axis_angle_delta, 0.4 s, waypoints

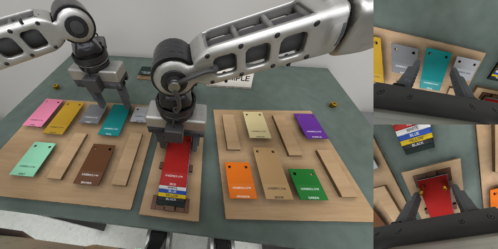R 318 50 36, 1 1 -100, -1 -100 -1, 67. L 421 247 52, 0 0 -100, 1 -100 0, 63. Base. Head 6 52. Camera 115 8 374, 62 7 -78, 11 -99 0

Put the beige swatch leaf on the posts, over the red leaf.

right position: 0.0 -0.1 0.5; rotation: -0.96 -0.23 0.17 0.3; gripper: 7.2
base: 0.0 0.0 0.0
